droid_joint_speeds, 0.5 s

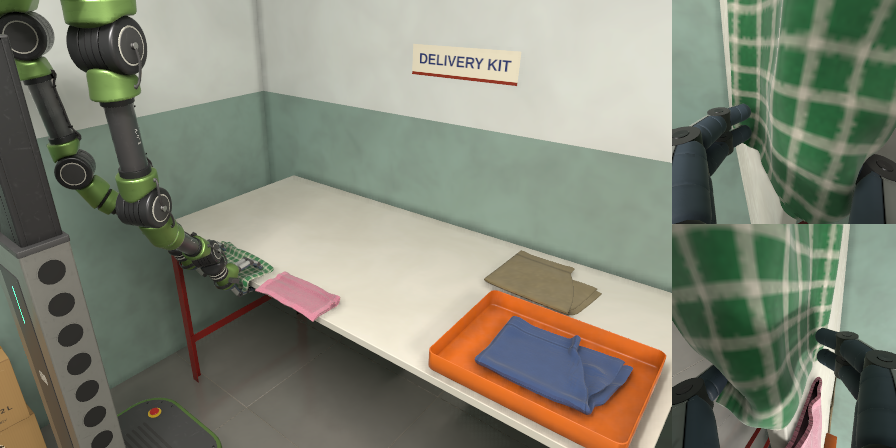R joints -24 -4 52 -21 -28 41, 474 -123 790, 90 -1 -44, 44 0 90, 64, tips 0 -42 146, 12 39 147, -12 40 147. L joints -32 0 48 -26 -30 52, 477 76 791, 90 -1 -44, -44 0 -90, 64, tips 0 41 146, 12 -40 147, -12 -40 146. Torso joints 843. Base. Camera -465 -1340 1704, 67 60 -43, 66 -75 -2

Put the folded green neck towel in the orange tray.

[-0.07, -0.13, 0.19, 0.00, -0.07, 0.06, 0.61, 0.000, 0.004, 0.000, 0.000, -0.001, 0.000, 0.000, -0.002, 0.000, -0.08, -0.13, 0.20, 0.01, -0.09, 0.04, 0.70, 0.000, -0.046, -0.006, 0.000, 0.038, -0.004, 0.000, 0.038, -0.004, 0.000, 0.000, 0.000, 0.000]
